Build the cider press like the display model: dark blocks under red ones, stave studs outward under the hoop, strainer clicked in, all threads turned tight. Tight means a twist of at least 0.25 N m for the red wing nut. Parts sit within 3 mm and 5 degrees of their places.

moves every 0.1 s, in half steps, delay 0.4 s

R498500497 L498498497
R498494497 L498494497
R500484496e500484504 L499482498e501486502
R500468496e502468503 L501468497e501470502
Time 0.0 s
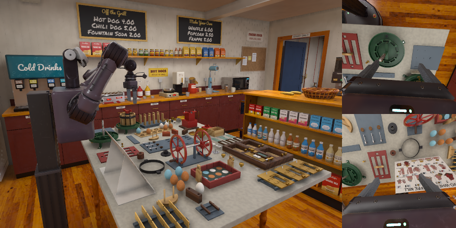C513 R440554570500600500546500411110e439487493 L344587681500600500454500589110e388499621

R498456497e500460504 L500456496e500458500
R498448497e494456506 L500446496e498456497
R498450497e494456506 L498448497e499458498
R500456496e499460506 L498456497e500460500
R501462497e502462503 L498462497e501462502
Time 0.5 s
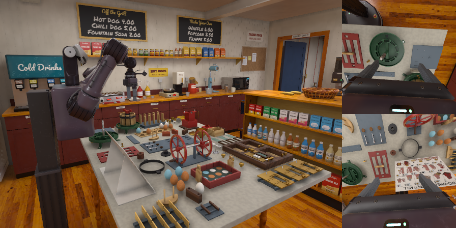C513 R440549570500600500546500411110e438484493 L344582681500600500454500589110e388496621

R501462497e500460504 L501460497e501462502
R500460496e500460504 L501458497e501460502
R497458495e500460504 L498458497e500460500
R497460495e500462504 L497458495e501462502
R498464497e502464503 L498464497e502464503
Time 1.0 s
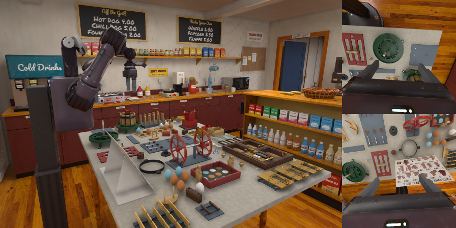C513 R440536570500600500546500411110e438472494 L344569681500600500454500589110e387484621

R499476498e509468504 L499476498e503470505
L501490497
hold
R500498496
hold
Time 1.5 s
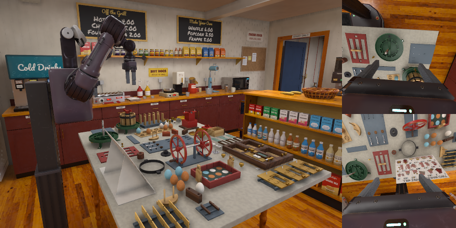C513 R440526570500600500546500411110e438461494 L344559681500600500454500589110e387473621

L497496495
B500499500
B497494497
B493484492
B489472487
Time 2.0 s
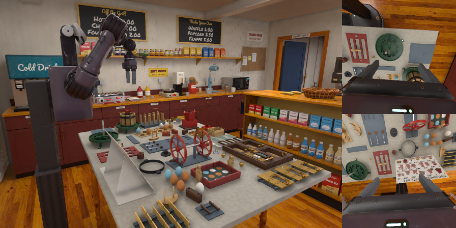C513 R440525570500600500546500411110e439459494 L344559681500600500454500589110e388471621

B485462483
B480454479
B477448475
B476444473
B475442473
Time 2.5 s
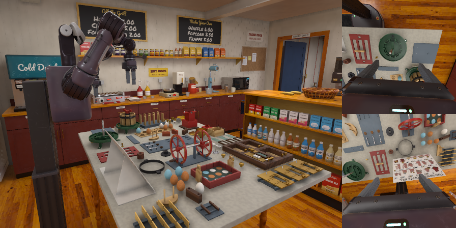C513 R442526560500600499543499410110e439459484 L349559673500600499456501590110e391471613

B475442473
B475444473
B477448475
B480453478
B484460481
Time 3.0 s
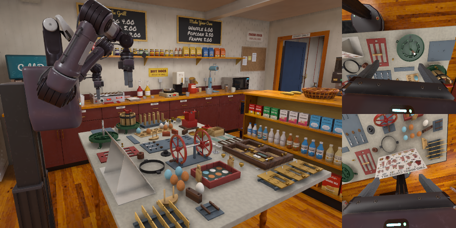C513 R446525516500600500534500406110e436459445 L365558638500600500465500594110e400471578

B487469485
B492480490
B497489494
hold
hold
